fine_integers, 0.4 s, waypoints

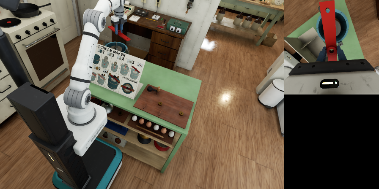R 693 112 1116, -1 -1 -100, 91 -41 -1, 34. Base. Camera -371 -485 1751, 65 20 -73, 41 -91 11
69266,11200,111581,26361,17085,-159,3389,0,0,0

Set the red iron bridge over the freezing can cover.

71985,15003,104803,22656,21792,-140,0,-10,-1,-1
